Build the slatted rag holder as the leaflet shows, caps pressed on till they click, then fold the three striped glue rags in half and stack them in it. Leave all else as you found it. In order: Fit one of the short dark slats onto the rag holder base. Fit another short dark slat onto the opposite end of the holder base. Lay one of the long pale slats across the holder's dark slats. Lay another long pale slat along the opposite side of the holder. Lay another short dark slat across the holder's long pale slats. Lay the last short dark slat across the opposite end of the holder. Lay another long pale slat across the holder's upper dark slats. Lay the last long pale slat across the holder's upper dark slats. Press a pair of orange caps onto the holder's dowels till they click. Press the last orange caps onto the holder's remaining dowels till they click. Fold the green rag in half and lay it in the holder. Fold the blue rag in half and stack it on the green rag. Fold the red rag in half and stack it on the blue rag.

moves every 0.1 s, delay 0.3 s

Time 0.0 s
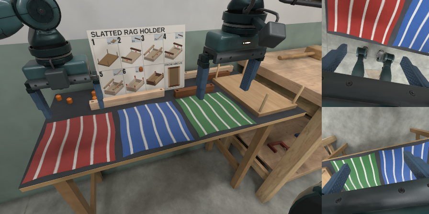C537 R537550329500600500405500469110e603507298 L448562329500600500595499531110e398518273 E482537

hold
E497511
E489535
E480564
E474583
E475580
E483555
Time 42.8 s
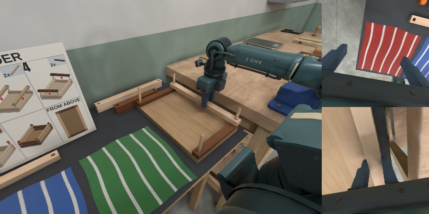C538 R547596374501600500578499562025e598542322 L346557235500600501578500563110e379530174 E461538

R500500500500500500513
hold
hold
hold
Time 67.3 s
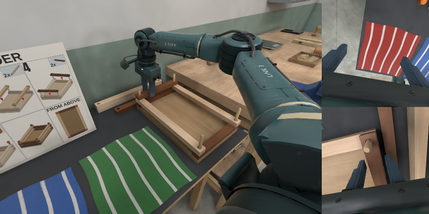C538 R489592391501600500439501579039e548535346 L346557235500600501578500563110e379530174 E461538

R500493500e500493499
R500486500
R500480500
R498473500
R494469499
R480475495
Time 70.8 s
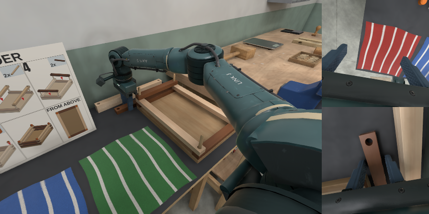C538 R466606386501600500439500579039e528541345 L346557235500600501578500563110e379530174 E461538

hold
hold
hold
hold
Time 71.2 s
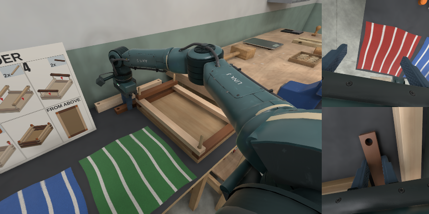C538 R466606386501600500439500579026e528541345 L346557235500600501578500563110e379530174 E461538

hold
R500496500
R500492500
R500485500
R500478500
R500470501
R500465500e500481498
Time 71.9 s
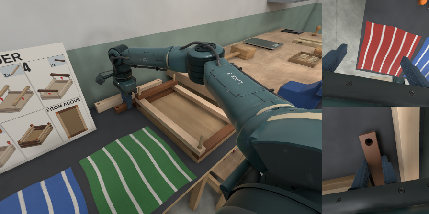C538 R467604386501600500439500579025e528540345 L346557235500600501578500563110e379530174 E461538

R499461500
R500459500
R504460497
R510464492
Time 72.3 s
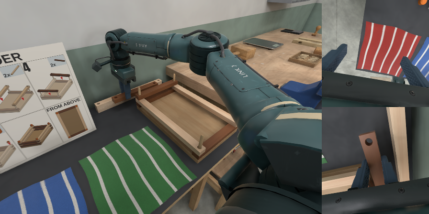C538 R466590386500600500439500579025e528534345 L346557235500600501578500563110e379530174 E461538

R522477483
R533492475
R539499470
R540500469
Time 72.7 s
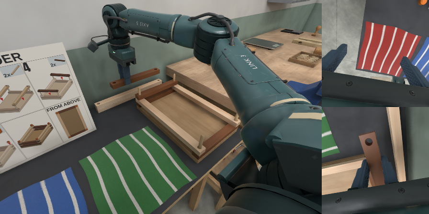C538 R469573383500600500439500579025e530526344 L346557235500600501578500563110e379530174 E461538

R539500469e548501493
R539500469e545502490
R539500469e544506488
R540501468e542508486
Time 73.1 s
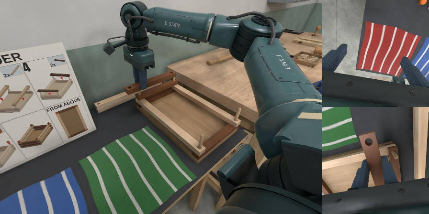C538 R484573372500600501439499579025e552526344 L346557235500600501578500563110e379530174 E461538

R540500468
R540500469
R539500469
R540501469
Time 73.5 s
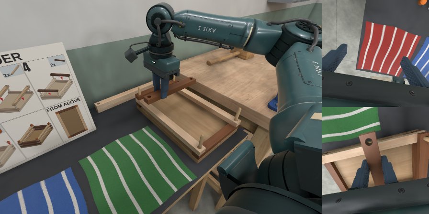C538 R503573356500600501439499579025e572528338 L346557235500600501578500563110e379530174 E461538

R539501469
R538500470
R534500473
R529502477
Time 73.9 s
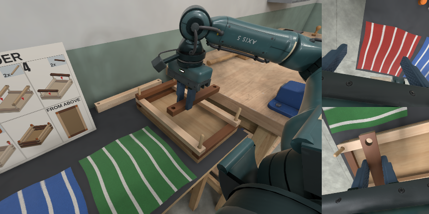C538 R520573342500600500439499579025e589535329 L346557235500600501578500563110e379530174 E461538

R522507483
R514511488
R507511494
R503508498
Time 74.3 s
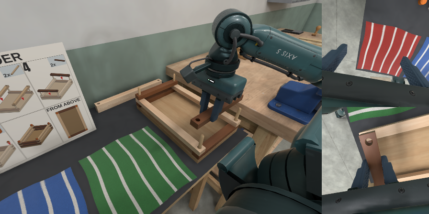C538 R534573331500600500439500580025e602543317 L346557235500600501578500563110e379530174 E461538

R501505500
hold
hold
hold
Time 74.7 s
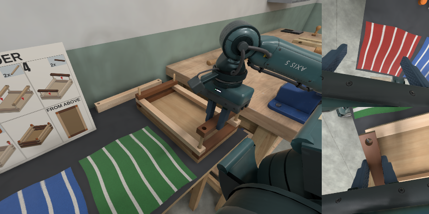C538 R537578329500600500439500580025e606546312 L346557235500600501578500563110e379530174 E461538

R500501500500499500500
R500503501
R500505501
R500506500
R500506500
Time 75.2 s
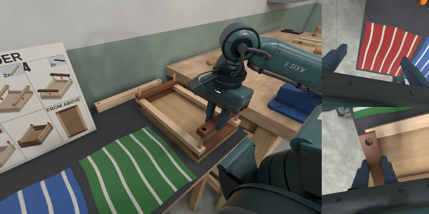C538 R537578329500600500439500579025e606546312 L346557235500600501578500563110e379530174 E461538

R500507500
R500509500e501506498
R500512500
R500515500
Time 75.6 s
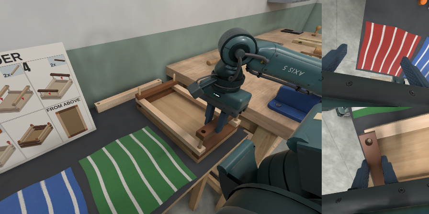C538 R537581329500600500439500579025e606546311 L346557235500600501578500563110e379530174 E461538

R500517500
R500515500
R500511500
R500507500
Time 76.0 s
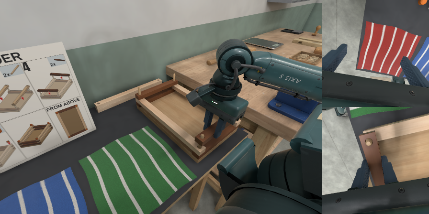C538 R537587329500600499439500579025e607548310 L346557235500600501578500563110e379530174 E461538

R500505500
R500503500
hold
hold
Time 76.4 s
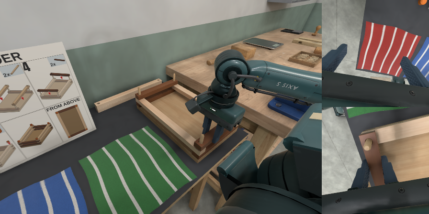C538 R537591329500600500439500579025e608548308 L346557235500600501578500563110e379530174 E461538

R500500500500501500514
hold
hold
hold
hold
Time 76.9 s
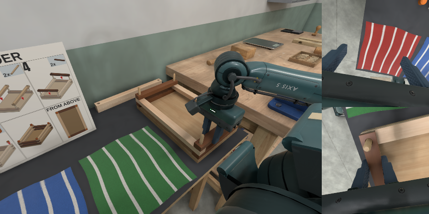C538 R537592329500600500439500579028e608548308 L346557235500600501578500563110e379530174 E461538

hold
R500497500500500500535
R500493500
R500486500
R499480500
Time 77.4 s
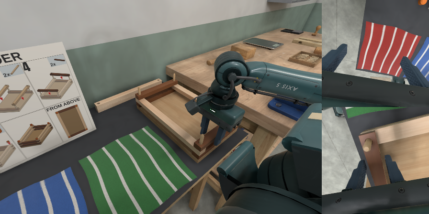C538 R537592329500600500439500579039e608548308 L346557235500600501578500563110e379530174 E461538

R499473501
R497468504
R487473514500500500500
R476482526
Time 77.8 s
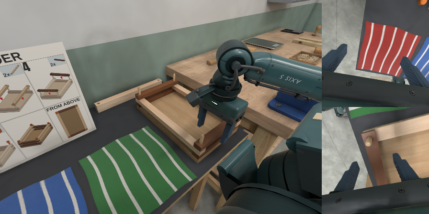C538 R537586329500600500439500579070e607548310 L346557235500600501578500563110e379530174 E461538

R469492533501500501500
R467498535
R467500536501499501500e471481525
R468500536502499501500
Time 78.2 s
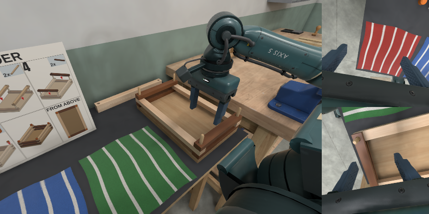C538 R530574337500600500439500579074e601542319 L346557235500600501578500563110e379530174 E461538

R468500536
R467501536
R466501537502500501500
R467501537e466488515
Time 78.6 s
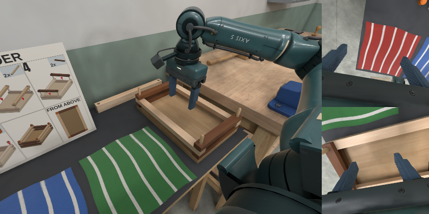C538 R516574353499600502439498579074e588534330 L346557235500600501578500563110e379530174 E461538

R468501537502499501500
R467500537502499502500
R467501537
R467501537502500501500
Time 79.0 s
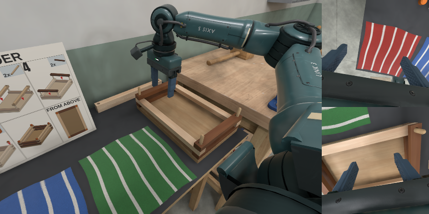C538 R503574367498600503439497579074e572529339 L346557235500600501578500563110e379530174 E461538

R468501536
R468501537502499501500
R469502536502499501500
R472505533502500501500
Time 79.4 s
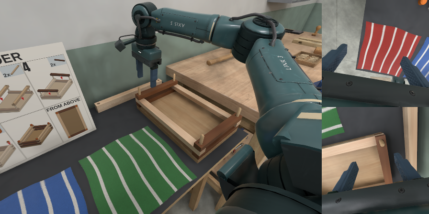C538 R486574385497600504438495578074e554527344 L346557235500600501578500563110e379530174 E461538

R479514524502500501500
R488523515
R495529509
R498531504
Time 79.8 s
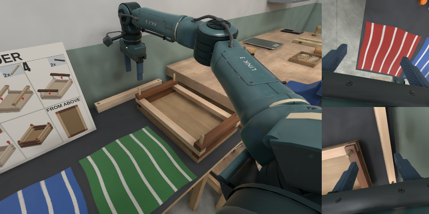C538 R474575400495600505438493578074e531528344 L346557235500600501578500563110e379530174 E461538

R499528502501500500500
R500523501
R500515501
R501509501
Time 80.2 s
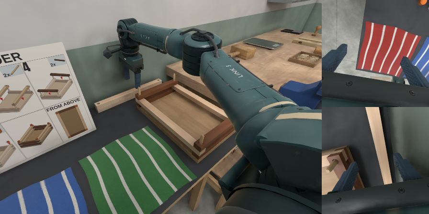C538 R471588403495600506438492578074e524534344 L346557235500600501578500563110e379530174 E461538

R500504500
R500501500
hold
hold
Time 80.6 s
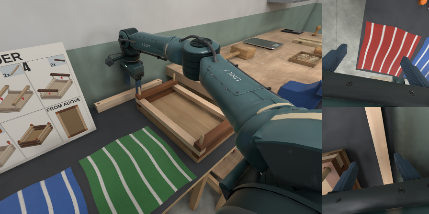C538 R471594403495600507438492578074e524537344 L346557235500600501578500563110e379530174 E461538

hold
R500503500
R500506500
R500510500
R500514500
R500516500
R500515500
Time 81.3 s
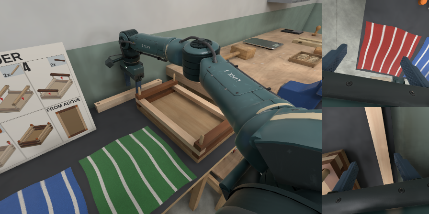C538 R471595403495600507438492578074e524538344 L346557235500600501578500563110e379530174 E461538

R500514500
R500511500500500500460
R500506500500500499460
R501503499499500499460
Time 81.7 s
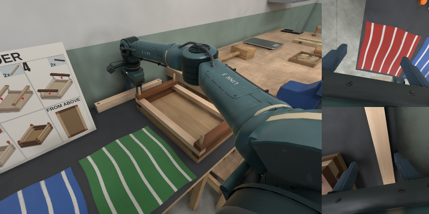C538 R471601403495600507438492578074e524541344 L346557235500600501578500563110e379530174 E461538

R502502497498500499463
R501501497498500499500
R502501498498500498500
R502501498498500498500
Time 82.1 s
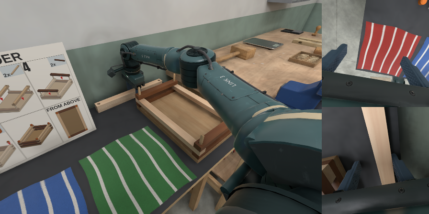C538 R471605403496600506438493578056e523543344 L346557235500600501578500563110e379530174 E461538

R502501498498500498500
R502501498498500498500
hold
R501500498499500499500
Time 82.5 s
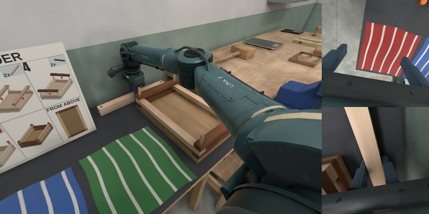C538 R472605402499600503437497578028e521543344 L346557235500600501578500563110e379530174 E461538

hold
hold
R500500500
hold
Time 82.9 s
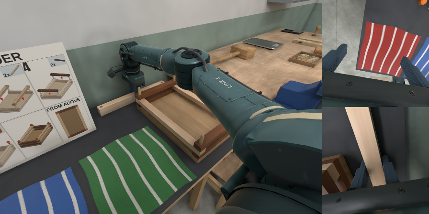C538 R473605401501600501437500578028e520544343 L346557235500600501578500563110e379530174 E461538

R500500500499500500508
R500499500
R500498500
R500495500500499500500
R500492500
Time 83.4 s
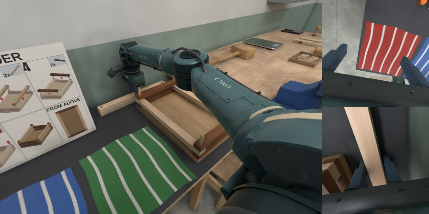C538 R473605401501600500437501578036e519544343 L346557235500600501578500563110e379530174 E461538

R500492500500499500500
R500494500
hold
R500499500
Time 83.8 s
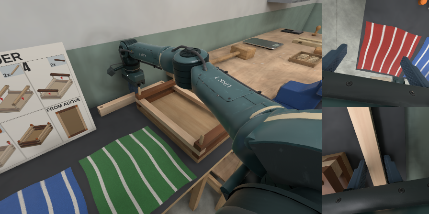C538 R473603401501600500437501577036e519543343 L346557235500600501578500563110e379530174 E461538

hold
hold
R500500500500500500481
hold
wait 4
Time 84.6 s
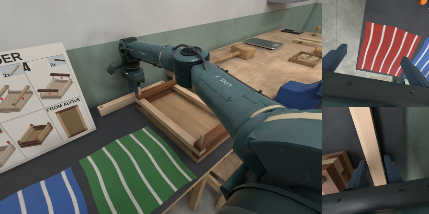C538 R473602401501600500436501577036e519542343 L346557235500600501578500563110e379530174 E461538

hold
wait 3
R500497500
R500492500
R500485500
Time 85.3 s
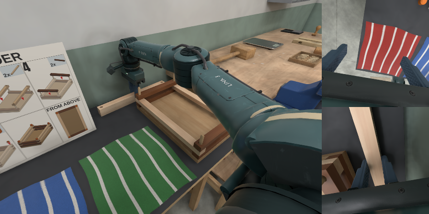C538 R473602401501600500436501577025e519542343 L346557235500600501578500563110e379530174 E461538

R501479499
R501472499
R501466499
R501462498
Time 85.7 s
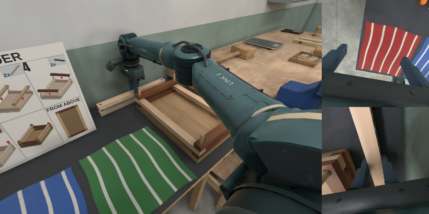C538 R473597401501600500436501577025e519540343 L346557235500600501578500563110e379530174 E461538

R502461497
R507463496500503500500
R513470495500507500500
R521482492500512500500e534486504
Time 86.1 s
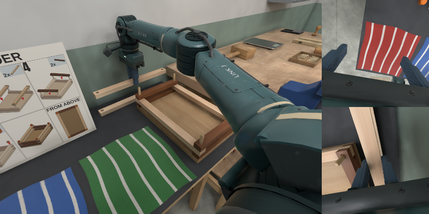C538 R473582400501600500436501577025e520533343 L346557235500600501578500563110e379530174 E461538

R526494490499515500500e541491504
R529499490499516500500
R528499490499517500500
R527499490500517500500
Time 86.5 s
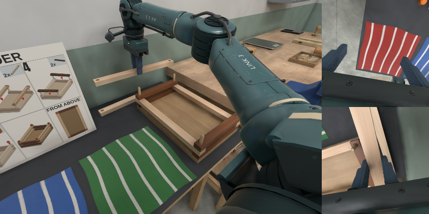C538 R480571397501600500448500585025e529526344 L346557235500600501578500563110e379530174 E461538

R527500491500517500500
R526500492499516500500
R525500493499516500500
R525499494500517500500
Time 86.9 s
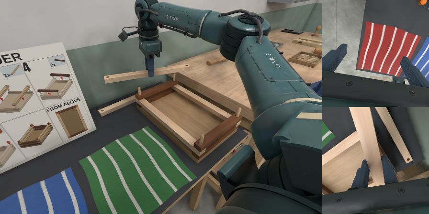C538 R493571393500600500471500596025e546525344 L346557235500600501578500563110e379530174 E461538

R524499494500517500500
R523500495499516499500
R523500495499516499500
R523500495500516500500
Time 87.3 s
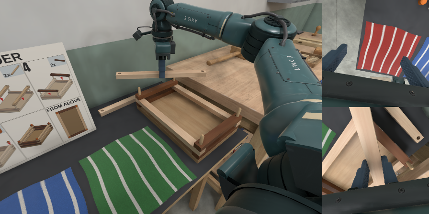C538 R504571390500600500497500600025e559526343 L346557235500600501578500563110e379530174 E461538

R523500496500516500500
R523500496500517500500
R523500495500517500500
R523500495500516500500
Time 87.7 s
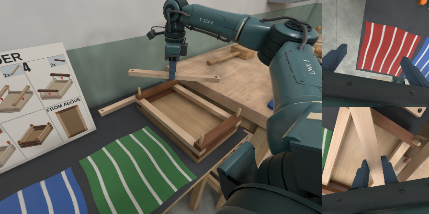C538 R514572387500600500522500598025e568528340 L346557235500600501578500563110e379530174 E461538

R522500495500516500500
R522500495500516500500
R523500495499516500500
R522500496499516500500
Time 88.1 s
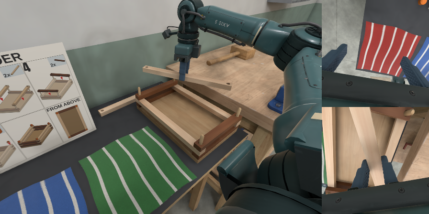C538 R524572385500600500546500589025e577530336 L346557235500600501578500563110e379530174 E461538

R521500496500516499500
R519502496500513499500
R516504497500510500500
R511509498500508500500
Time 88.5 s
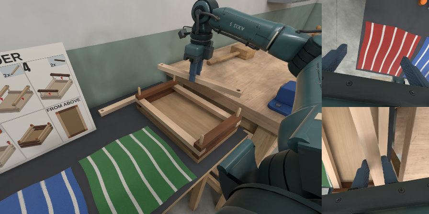C538 R534572383500600499567501574025e585533332 L346557235500600501578500563110e379530174 E461538

R508512498500506500500
R505511499
R501508500500501500500
R500504500
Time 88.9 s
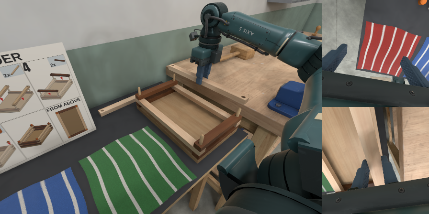C538 R540575382500600500578500563025e590535329 L346557235500600501578500563110e379530174 E461538

R500501500
hold
hold
R500501500
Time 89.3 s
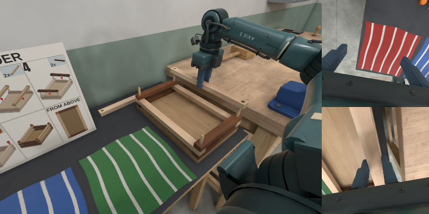C538 R541578381500600500579500561025e591537328 L346557235500600501578500563110e379530174 E461538

R500503499
R500504499
R500505500500501500500
R500505500
R500505500
R500506500
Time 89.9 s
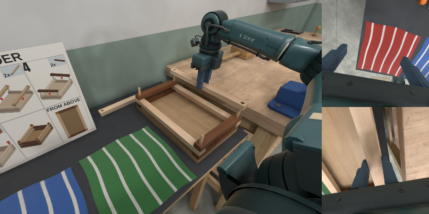C538 R541579381500600500579500562025e591537328 L346557235500600501578500563110e379530174 E461538

R499506500
R500509500
R500511500
R500510500
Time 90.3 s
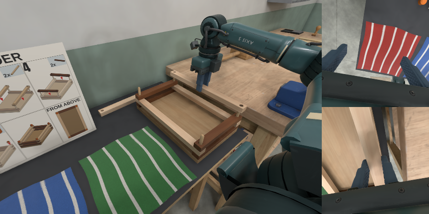C538 R541582381500600500579500561025e591537328 L346557235500600501578500563110e379530174 E461538

R500508500
R500506500
R500504500
R499502500
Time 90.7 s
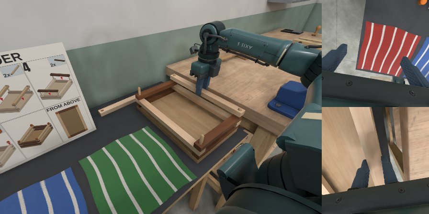C538 R541587381500600500579500561025e592538328 L346557235500600501578500563110e379530174 E461538

hold
hold
R500501500500500500514
hold
hold
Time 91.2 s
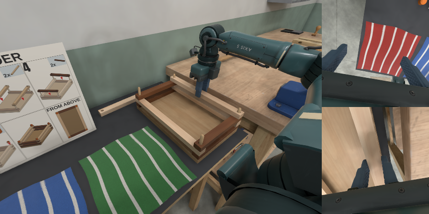C538 R541588381500600500579500561025e592539328 L346557235500600501578500563110e379530174 E461538

R500500500
hold
hold
hold
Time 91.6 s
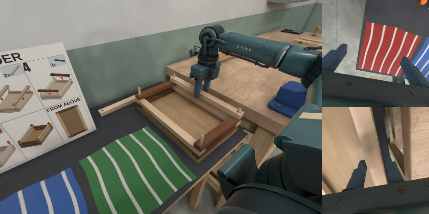C538 R541589381500600500579500561039e592539328 L346557235500600501578500563110e379530174 E461538

hold
R500496500
R500492500
R500486500
R499480500
R495475501500497500500e494489503
R490474503500493500500e490488507
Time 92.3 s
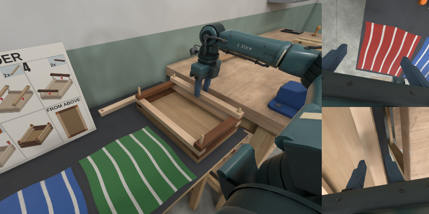C538 R541587381500600500579500561039e592538328 L346557235500600501578500563110e379530174 E461538

R484481505500489500500
R478493506500485500500
R475498506500483500500
R475500506500483500500
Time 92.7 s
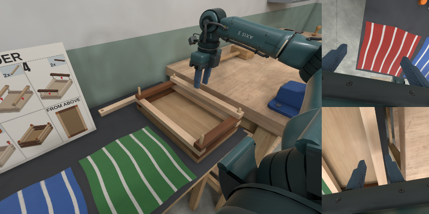C538 R539576382500600500576500565039e589535329 L346557235500600501578500563110e379530174 E461538

R475500507500483500500
R475500507500483500500
R475500507500483500500
R475500506500484500500
